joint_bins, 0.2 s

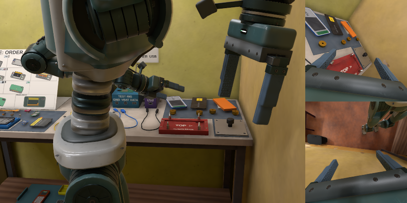R joints 12 133 -15 141 127 -68 28, 224 -331 337, -17 2 -98, -1 100 2, 110. L joints -58 20 9 135 -39 -21 -85, 287 344 141, 90 19 -39, 38 -80 47, 110. Torso joints 505. Base. Camera 1 -751 500, 18 93 -33, 98 -20 -3

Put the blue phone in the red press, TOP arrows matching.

128 128 128 128 128 128 128 255 130 140 129 134 141 105 126 255 128 128 128 128
